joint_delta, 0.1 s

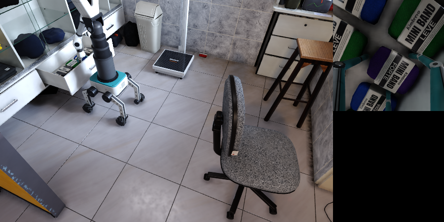R joints 46 14 -116 35 -97 31 37, 407 -129 288, 0 0 -100, -100 -3 0, 135, tips 0 -73 199, 66 37 199, -64 36 199. Torso joints 295. Base. Camera -1169 1222 1650, 29 -62 -73, -91 -42 0

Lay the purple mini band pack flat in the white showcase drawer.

R510506493521490503520498t500500500i498500500m501500500
